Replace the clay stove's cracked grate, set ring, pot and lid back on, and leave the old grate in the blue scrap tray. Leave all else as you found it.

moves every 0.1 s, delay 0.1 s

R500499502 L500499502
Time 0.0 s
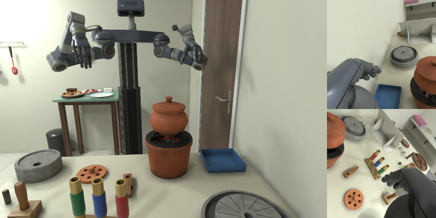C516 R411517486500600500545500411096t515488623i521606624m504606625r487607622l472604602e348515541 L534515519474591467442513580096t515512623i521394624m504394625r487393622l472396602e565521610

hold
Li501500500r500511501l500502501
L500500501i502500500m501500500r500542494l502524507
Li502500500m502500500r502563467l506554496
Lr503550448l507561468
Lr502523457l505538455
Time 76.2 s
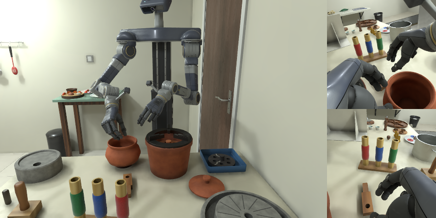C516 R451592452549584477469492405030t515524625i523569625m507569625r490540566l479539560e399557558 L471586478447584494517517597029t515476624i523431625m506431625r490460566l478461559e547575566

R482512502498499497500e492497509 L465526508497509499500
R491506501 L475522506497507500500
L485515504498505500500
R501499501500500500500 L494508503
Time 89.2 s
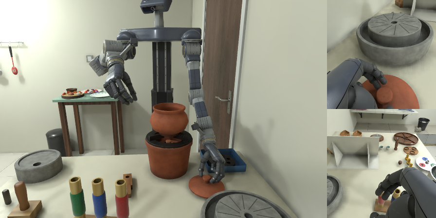C516 R473541413552584484472499404030t515524624i524569626m506569625r490540566l479539559e418519515 L544625422460584463431500573039t515480624i524426625m506427625r490460566l479461560e549567539

Li500504500m500505500
Lt500496500i500504500m500504500
Lt500496500i500504500m500504500
Lt500496500i500504500m500504500
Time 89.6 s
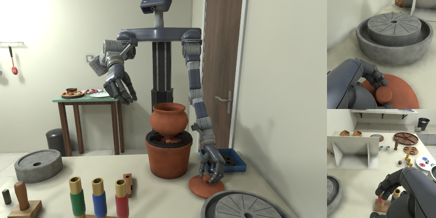C516 R473541414552584484472499404030t515524624i524569626m506569625r490540566l479539559e418519515 L544625422460584462431500573029t515476624i524431625m506432625r490460566l479461560e549567538

Lt500499500i500504500m500504500
Lt500501500i500499500m500504500
Lt500497500i500501500m500501500
Lt501490498i499503499m500502499r500500498l500499498
Lt501488497i499505499m500503498r500500497l501500497
Lt501491498i499503499r500500497l501500497
Lt501491498i500504499r500500497l501500497
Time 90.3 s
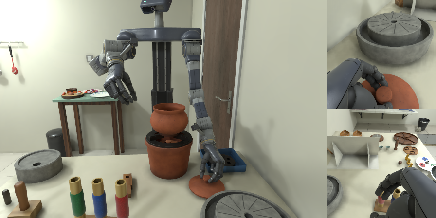C516 R473541414552584484472499404030t515524624i524569626m506569625r490540566l479539559e418519515 L544625422460584463431500573024t515473624i523433625m506436625r490460564l479461558e549567538

Li500505499r500500497
Lr500500497l500500498
Lr500500497l500500498
L500498501
L501497501r500499497l500499498
hold
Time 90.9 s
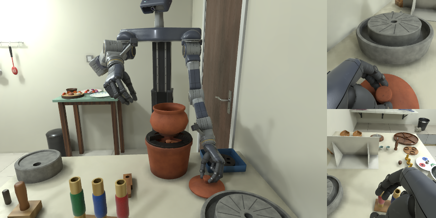C516 R473541413552584484472499404030t515524624i524569626m506569625r490540566l479539559e418519515 L544625422460584463431500573024t515473624i524433625m506436625r490460559l479461554e549567538

hold
Lr499499499l500499499
hold
L499492501
L499481501r500499499l500499499
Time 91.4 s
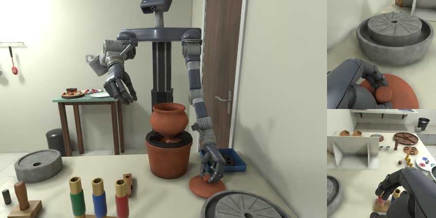C516 R473541413552584484472499404030t515524624i524569626m506569625r490540566l479539559e418519515 L544625422460584463431500573024t515473624i524433625m506436625r490459557l478459552e549567539

L500468501500501500500
L500457502500503500500t502490498i499505499m500504499r500498499
L499450503500505500500t502489497i499506498m500505498
L498447503500506500500t502487497
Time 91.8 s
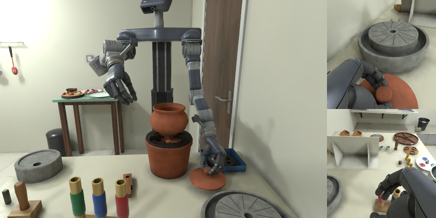C516 R473541413552584484472499404030t515524624i524569626m506569625r490540566l479539559e418519515 L544613422460584463433500574024t515473624i524433625m506435625r490458556l478458551e550568540

L497447503500507500500m499506498
L497447502500507500500t502486497i499508499m499507498
L497447503500507500500
L497446503500507500500
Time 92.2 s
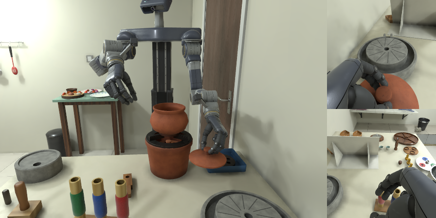C516 R473541413552584484472499404030t515524624i524569626m506569625r490540566l479539559e418519515 L543591423456584467440500580023t515472624i524433625m506436625r490457556l478458551e552567538

L498447504500506500500e509488482
L497447504500506500500
L495447505500507500500
L493447507500507500500
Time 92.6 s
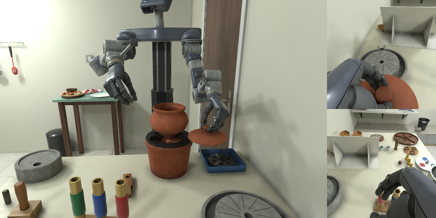C516 R473541413552584484472499404030t515524624i524569626m506569625r490540566l479539559e418519515 L542568424454584472448500585023t515473624i524434626m506436625r490457556l478458551e555562532

L488452512500508500500
R499499502 L480458519500508501500
L473469527500508501500
R499499502500500499500 L467481532500508500500
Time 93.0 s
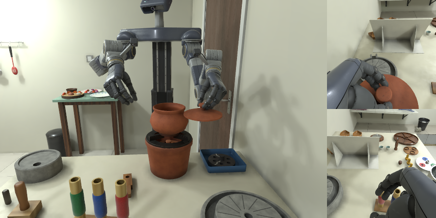C516 R473541413552584484472499404030t515524624i524569626m506569625r490540566l479539559e418519515 L536548429451584477458500591023t515473624i524434626m506436625r490457556l478458551e556557525

L463492535500508500500
L462497536500507500500
L463499535501507500500
L465498533501506500500e494506508
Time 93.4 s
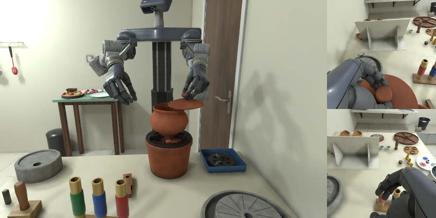C516 R473541413552584484472500404030t515524624i524569626m506569625r490540566l479539559e418519516 L521543443448584482468500595023t515473624i524434626m506436625r490457556l478458551e552560528

L471498528500505500500e496505506
L480499520500504500500
L489499512
hold
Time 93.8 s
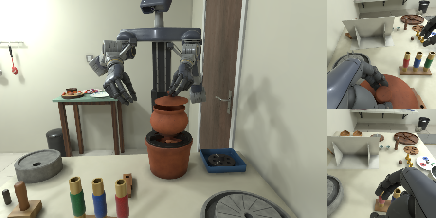C516 R473541413552584484472500404030t515524624i524569626m506569625r490540566l479539559e418519516 L508543455447584487475500597023t515473624i524434626m506436625r490457556l478458551e550563531

L499499502500501500500
hold
hold
L500506503499500502500
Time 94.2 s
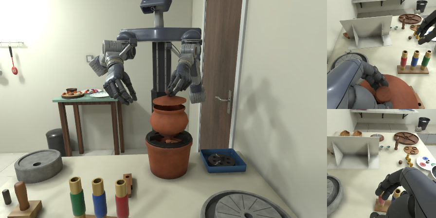C516 R473541413552584484472500404030t515524624i524569626m506569625r490540566l479539559e418519515 L507543456447584487477500597023t515473624i524434626m506436625r490457556l478458551e549563531

L500514504499500504500
L500515504499500503500
L500513502t501489497i499506498m500504498
R500499502 L500508501t500496499i500502499m500501499
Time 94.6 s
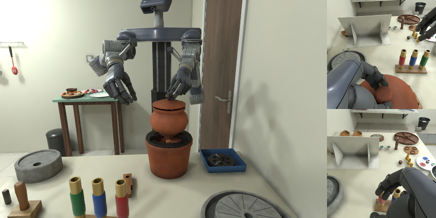C516 R473541413552584484472500404030t515524624i524569626m506569625r490540566l479539559e418519515 L507548457444582487477500597023t515473624i524434626m506436625r490457556l478458551e549566537

Lt500501500i500499500m500499500
Lt500502500i500498500m500498500
Lt500503500i500497500m500497500
Lt500504500i500496500m500496500
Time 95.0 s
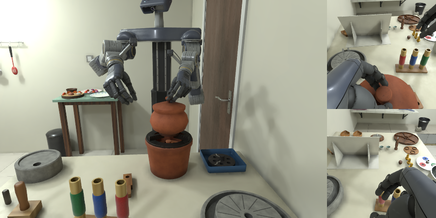C516 R473541414552584484472500404030t515524624i524569626m506569625r490540566l479539559e418519516 L507550457444582486477500597027t515475625i524432626m506435625r490457556l478458551e549567539

Lt500505500i500495500m500493500r500502504l501502502
Lr500501503l500501503
Lr500502507l501502506
Lr500500504l500501503
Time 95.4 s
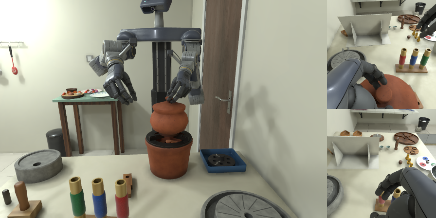C516 R473541413552584484472500404030t515524624i524569626m506569625r490540566l479539559e418519516 L507550457444582486477500597037t514480625i524427626m506428625r490458559l478459553e549567539

Lr500500504l501502503
Lr500500502l501501503
Lt501500500r500500502
Lr500500502
Lr500501501
Lr500501501
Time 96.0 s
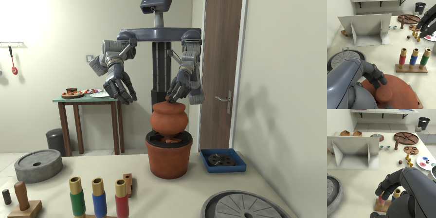C516 R473541414552584484472500404030t515524624i524569626m506569625r490540566l479539559e418519516 L507550457444582486477500597038t515480625i524426626m506427625r490460566l479461559e549567539

Lr500501501
hold
hold
L500500502
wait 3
L500487501t500508500i500492500m501491500
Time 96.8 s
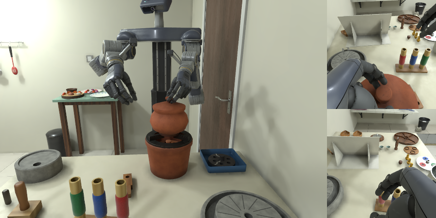C516 R473541414552584484472500404030t515524624i524569626m506569625r490540566l479539559e418519516 L507550457444582486477500597038t515480625i524426626m506427625r490460566l479461559e549567539

L503476501t500516500i500484500m501483500
L518476502500497500500t500514500
L536483503500494501500m500492500
L549491505499493502500
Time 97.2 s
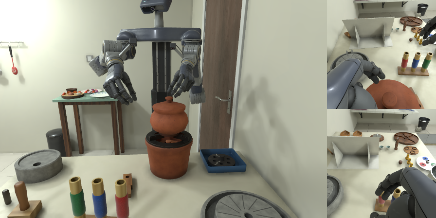C516 R472541413552584484472500404030t515524624i524569626m506569625r490540566l479539559e418519516 L512542457445582485474500596068t515494625i524411626m507412625r490460566l479461559e550565534

L555499506499492502500
L557502505500492501500
L555503505500492501500
L553502505499492501500
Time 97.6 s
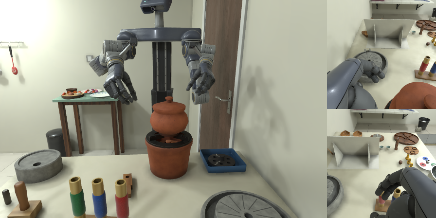C516 R473541414552584484472500404030t515524624i524569626m506569625r490540566l479539559e418519516 L536542459445580477462500593070t515496625i524410626m507411625r490460566l479461559e555566538

L549502504500492501500
L538501503500494501500
L525501503500496501500
L512500502e506500503
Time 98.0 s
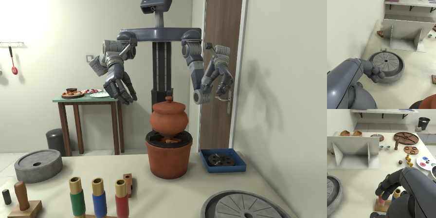C516 R473541413552584484472500404030t515524624i524569626m506569625r490540566l479539559e418519515 L555543460446579471453500588070t515496625i524410626m507411625r490460566l479461559e559567541

Le504500502
hold
hold
hold
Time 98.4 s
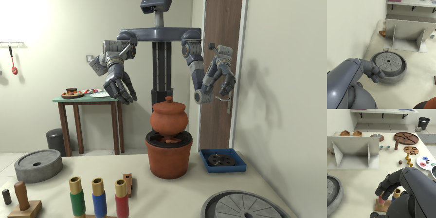C516 R473541414552584484472500404030t515524624i524569626m506569625r490540566l479539559e418519516 L557543460446579471452499588070t515496625i524410626m507411625r490460566l479461559e560567541

hold
L499499502
hold
hold
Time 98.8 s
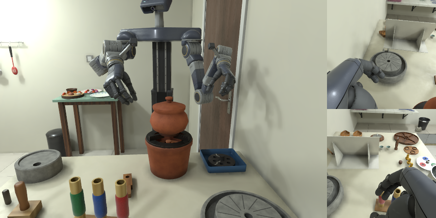C516 R473541413552584484472500404030t515524624i524569626m506569625r490540566l479539559e418519516 L556543460446579471452499588070t515496625i524410626m507411625r490460566l479461559e560567541

hold
hold
hold
hold
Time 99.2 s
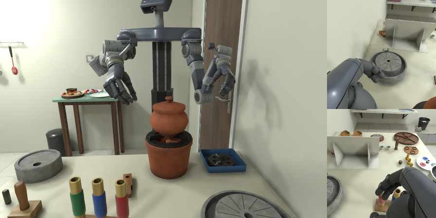C516 R473541414552584484472500404030t515524624i524569626m506569625r490540566l479539559e418519516 L556543460446579471452499588070t515496625i524410626m507411625r490460566l479461559e560567541

done
